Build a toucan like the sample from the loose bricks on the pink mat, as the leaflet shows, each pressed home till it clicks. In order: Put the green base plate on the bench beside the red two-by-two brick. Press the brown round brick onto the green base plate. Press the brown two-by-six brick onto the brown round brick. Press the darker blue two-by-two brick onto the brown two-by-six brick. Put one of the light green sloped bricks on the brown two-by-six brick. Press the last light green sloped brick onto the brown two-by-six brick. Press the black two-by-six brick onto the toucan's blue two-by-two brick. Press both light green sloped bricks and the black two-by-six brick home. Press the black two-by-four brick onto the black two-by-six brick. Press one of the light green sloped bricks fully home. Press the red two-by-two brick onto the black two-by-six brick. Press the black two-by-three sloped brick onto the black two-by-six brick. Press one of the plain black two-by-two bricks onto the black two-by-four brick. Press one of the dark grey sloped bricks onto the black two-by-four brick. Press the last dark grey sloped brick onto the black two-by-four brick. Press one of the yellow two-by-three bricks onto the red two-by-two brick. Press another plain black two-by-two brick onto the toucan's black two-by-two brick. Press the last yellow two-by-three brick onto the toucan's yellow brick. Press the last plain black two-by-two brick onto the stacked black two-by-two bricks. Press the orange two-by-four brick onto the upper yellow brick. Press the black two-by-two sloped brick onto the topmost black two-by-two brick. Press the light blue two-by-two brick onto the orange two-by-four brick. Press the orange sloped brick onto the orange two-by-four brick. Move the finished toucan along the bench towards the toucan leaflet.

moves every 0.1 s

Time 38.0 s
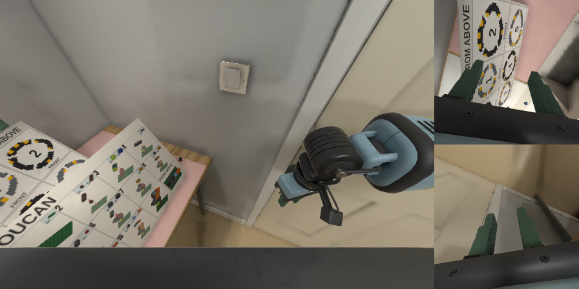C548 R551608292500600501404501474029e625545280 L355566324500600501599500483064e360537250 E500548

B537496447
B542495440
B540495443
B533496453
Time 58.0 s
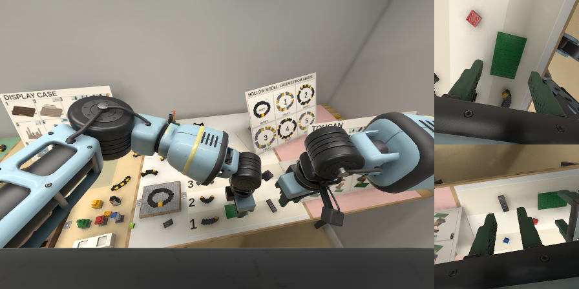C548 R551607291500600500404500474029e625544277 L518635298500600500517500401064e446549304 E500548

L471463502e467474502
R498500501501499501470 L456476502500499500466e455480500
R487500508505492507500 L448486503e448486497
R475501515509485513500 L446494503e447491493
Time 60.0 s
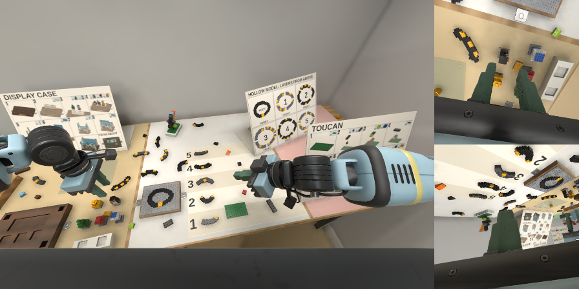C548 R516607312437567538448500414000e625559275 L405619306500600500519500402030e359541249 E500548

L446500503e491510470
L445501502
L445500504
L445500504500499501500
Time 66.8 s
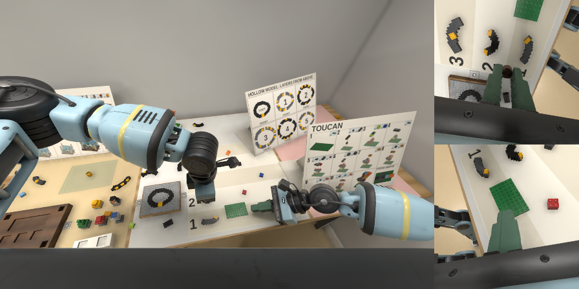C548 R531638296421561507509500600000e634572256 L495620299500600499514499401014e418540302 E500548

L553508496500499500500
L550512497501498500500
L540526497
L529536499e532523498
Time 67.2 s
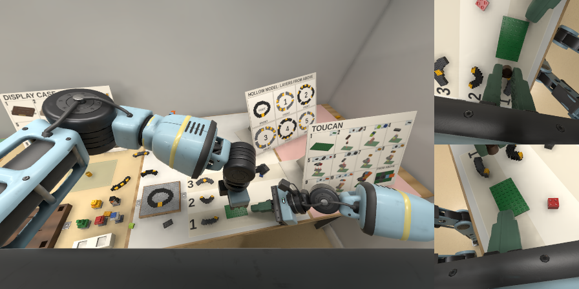C548 R531638296421561507509500600000e634572256 L514628298499600499516500401014e439547304 E500548

L515536500e519520497
L504527500501499499500
L499516500
hold
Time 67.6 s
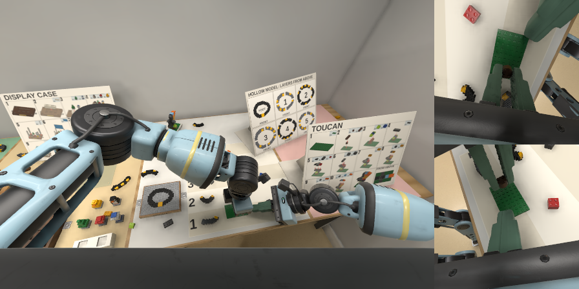C548 R532638296421562507509500600000e634572256 L517638298500600500517500401014e445554303 E500548

hold
hold
R494507502 L499505500
R489513503 L499510500
R489514502 L499513500
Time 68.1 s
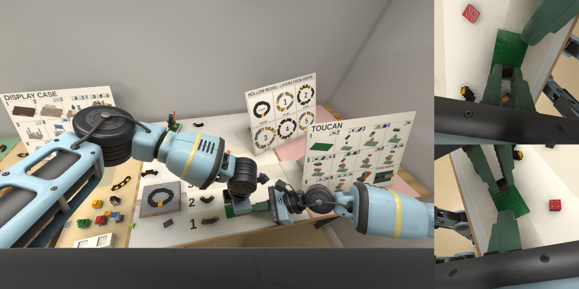C548 R529641297421561507509500600000e632575258 L516640298500600500517500401014e445556303 E500548

R493512501 L500512500500501500500
R496511500 L500512500
R498510500 L500511499
R499507500
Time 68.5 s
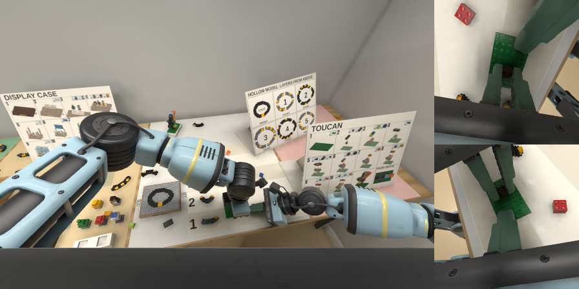C548 R527645298421561507509500600000e630578260 L516645298500600500516500401014e446559303 E500548

L499502500
hold
hold
L500501501
L500500502
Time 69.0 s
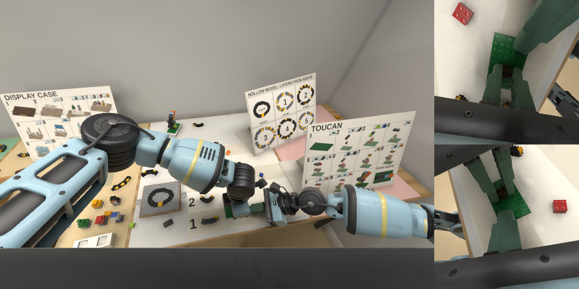C548 R527645298421561507509500600000e630578260 L516645298500600500516500401014e446559303 E500548

hold
hold
L499500502
L498500503
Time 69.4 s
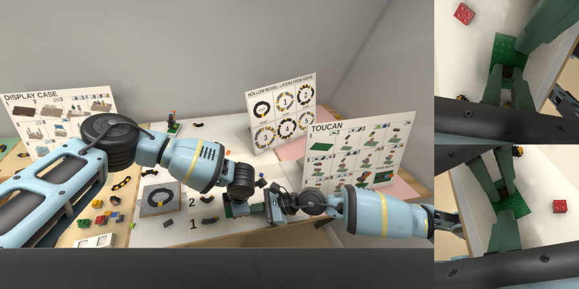C548 R527645298421561507509500600000e630578260 L516645298500600500516500401014e445559303 E500548

L498500502
L497501501
L498501499
L499501498
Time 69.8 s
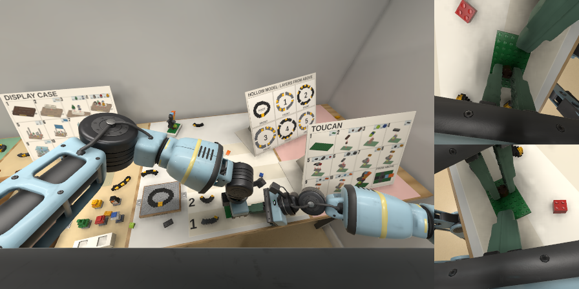C548 R527645298421561507509500600000e630578260 L515645298500600500516500401014e445559303 E500548

hold
L501501499
L502501500
L502501501
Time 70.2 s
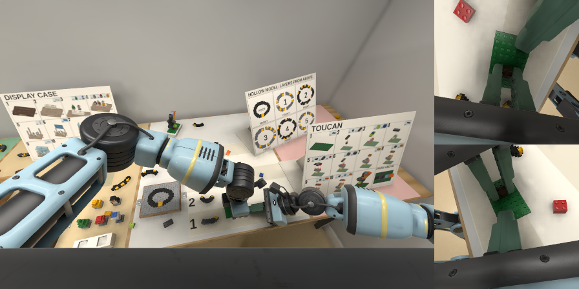C548 R527645298421561507509500600000e630578260 L516645298499600500516500401014e445559303 E500548

hold
L501500502
L500501502
hold
L499500501
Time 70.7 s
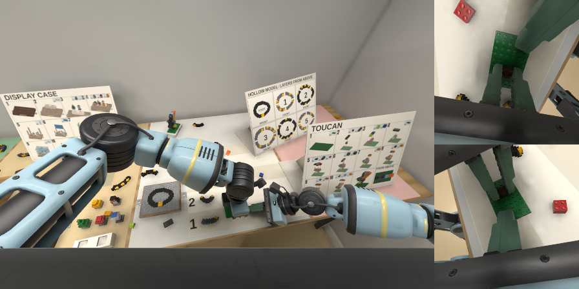C548 R527645298421561508509500600000e630578260 L516645298500600500516500401014e445560303 E500548

L500501500
hold
R500506500
L501501500
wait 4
L500501501
hold
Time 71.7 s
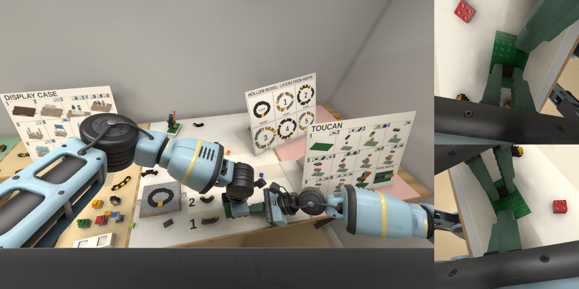C548 R527645298421561507509500600000e630578260 L516645298500600500516500401014e445560303 E500548

hold
L500503500
L500505500
L500507500
L500508500
L500509500
L500510500
hold
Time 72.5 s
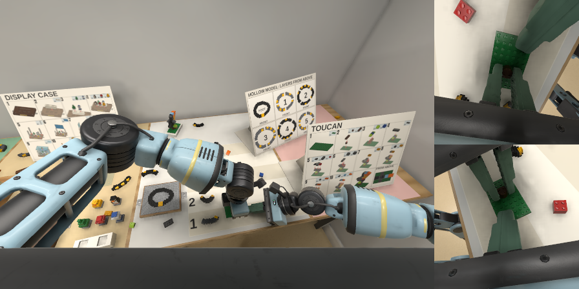C548 R527645298421561508509500600000e630578260 L516646299500600501516501401014e445560303 E500548

hold
L500505500
L500501500499500500511
L500500500
hold
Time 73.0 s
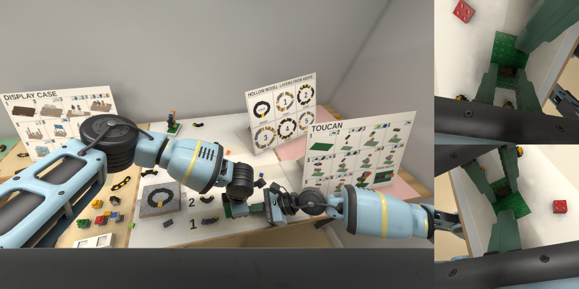C548 R527645298421561507509500600000e630578259 L516646298500600500516500401025e445560303 E500548

hold
L500499501
L500494501
R500505500 L500487501
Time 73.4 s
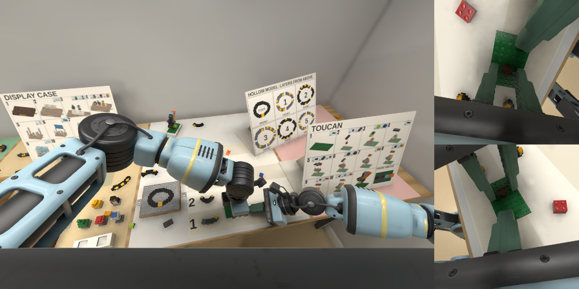C548 R527645298421561507509500600000e630578260 L516644298500600500516500401025e444559303 E500548

R501502500 L500477500500499500500
R503497500 L499467500499496501500
R512490499 L492458500498493503500e493473503
R521481498 L483455500497490505500e486469503
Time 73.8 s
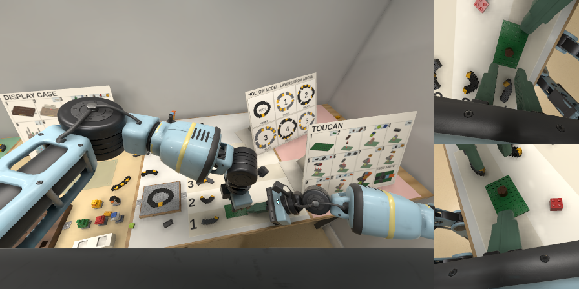C548 R530642297421561507509500600000e631576258 L513628298497600498524499403025e442551304 E500548

R523470498 L468462499497488505500e473474502
R518460499 L454474499497488505500e461481499
R506455504 L446483501497488505500e455485496
R494455509 L444489501497488506500e454488493
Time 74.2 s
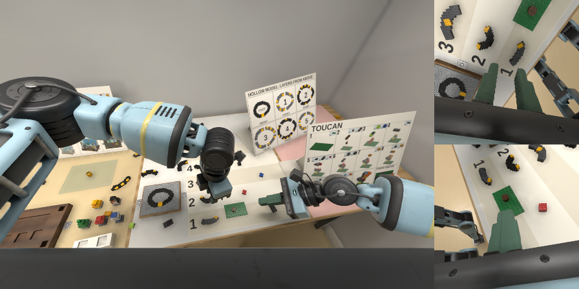C548 R536624298422562508510500600000e638566252 L494617298491599493541498409025e427541304 E500548

R483462517 L443494500497488506500e455492491
R475467526 L443495501498489506500e455492488
R471474530 L443496501498489506500e455493485
R471478531 L443494501498488506500e456492481
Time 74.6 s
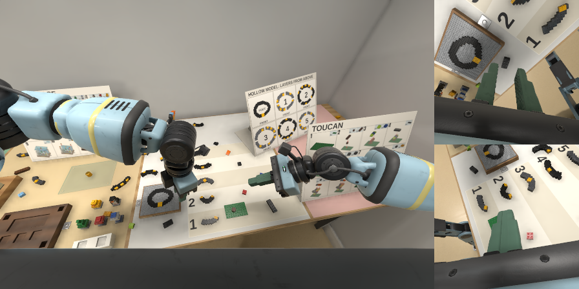C548 R525610309422562507509500600000e633564262 L469614298484598488556499417025e407537298 E500548

R476485524 L444494500498488507500
R483490517 L444495500499489507500
R491496509 L444495500499489507500
L444494501499489507500e464494473
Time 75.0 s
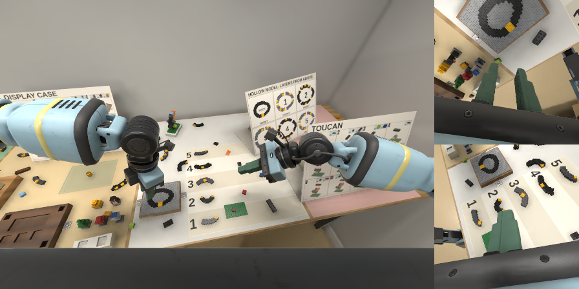C548 R519607315422562507509500600000e627564272 L444612299477596483570504428025e388536288 E500548

L444494501500489507500e468494472
L446494500500489507500
L457496500499491506500
L469497501500494504500
